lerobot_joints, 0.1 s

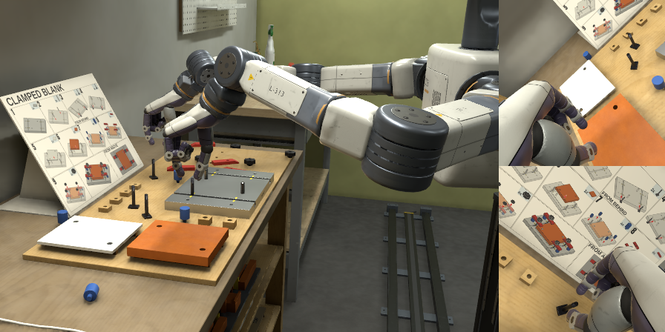R joints 80 31 -71 67 51 -70 44, 756 -217 123, 5 1 -100, 99 -13 4, 11, tips 15 29 124, 15 64 125, 7 44 75, -10 40 66, -21 39 59. L joints 88 50 -76 98 73 -69 29, 623 207 176, 1 0 -100, -94 34 -1, 9, tips 15 -30 125, 15 -64 125, 6 -43 74, -10 -40 66, -21 -39 60. Torso joints 666. Base. Camera 493 1222 494, 2 -96 -29, -100 -3 3
{"right_j1.pos": 80.5, "right_j2.pos": 30.6, "right_j3.pos": -70.8, "right_j4.pos": 67.3, "right_j5.pos": 50.6, "right_j6.pos": -69.8, "right_j7.pos": 44.5, "right_grip.pos": 11, "right_thumb_x.pos": 14.7, "right_thumb_y.pos": 28.5, "right_thumb_z.pos": 123.9, "right_index_x.pos": 15.2, "right_index_y.pos": 64.4, "right_index_z.pos": 125.3, "right_middle_x.pos": 6.6, "right_middle_y.pos": 44.0, "right_middle_z.pos": 74.7, "right_ring_x.pos": -10.2, "right_ring_y.pos": 40.3, "right_ring_z.pos": 66.0, "right_little_x.pos": -21.3, "right_little_y.pos": 38.8, "right_little_z.pos": 59.4, "left_j1.pos": 88.1, "left_j2.pos": 50.2, "left_j3.pos": -76.4, "left_j4.pos": 97.9, "left_j5.pos": 72.6, "left_j6.pos": -69.2, "left_j7.pos": 29.2, "left_grip.pos": 9, "left_thumb_x.pos": 14.7, "left_thumb_y.pos": -30.2, "left_thumb_z.pos": 124.6, "left_index_x.pos": 15.0, "left_index_y.pos": -64.4, "left_index_z.pos": 125.2, "left_middle_x.pos": 6.1, "left_middle_y.pos": -43.3, "left_middle_z.pos": 74.1, "left_ring_x.pos": -9.9, "left_ring_y.pos": -40.4, "left_ring_z.pos": 65.9, "left_little_x.pos": -21.4, "left_little_y.pos": -38.7, "left_little_z.pos": 59.6, "t1.pos": 666.2, "forward.pos": 0.0, "left.pos": 0.0, "turn_left.pos": 0.0}

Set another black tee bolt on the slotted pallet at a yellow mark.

{"right_j1.pos": 81.7, "right_j2.pos": 27.2, "right_j3.pos": -73.1, "right_j4.pos": 60.8, "right_j5.pos": 44.9, "right_j6.pos": -73.5, "right_j7.pos": 55.3, "right_grip.pos": 11, "right_thumb_x.pos": 14.8, "right_thumb_y.pos": 28.4, "right_thumb_z.pos": 123.9, "right_index_x.pos": 14.5, "right_index_y.pos": 64.5, "right_index_z.pos": 125.2, "right_middle_x.pos": 6.6, "right_middle_y.pos": 43.4, "right_middle_z.pos": 74.1, "right_ring_x.pos": -10.3, "right_ring_y.pos": 40.2, "right_ring_z.pos": 65.3, "right_little_x.pos": -20.9, "right_little_y.pos": 38.8, "right_little_z.pos": 59.6, "left_j1.pos": 88.0, "left_j2.pos": 50.2, "left_j3.pos": -76.4, "left_j4.pos": 97.9, "left_j5.pos": 72.6, "left_j6.pos": -69.1, "left_j7.pos": 29.2, "left_grip.pos": 10, "left_thumb_x.pos": 14.5, "left_thumb_y.pos": -30.2, "left_thumb_z.pos": 124.6, "left_index_x.pos": 15.1, "left_index_y.pos": -63.6, "left_index_z.pos": 125.0, "left_middle_x.pos": 6.0, "left_middle_y.pos": -43.5, "left_middle_z.pos": 74.3, "left_ring_x.pos": -9.9, "left_ring_y.pos": -40.0, "left_ring_z.pos": 65.2, "left_little_x.pos": -21.3, "left_little_y.pos": -38.6, "left_little_z.pos": 58.9, "t1.pos": 666.7, "forward.pos": 0.0, "left.pos": 0.0, "turn_left.pos": 0.0}
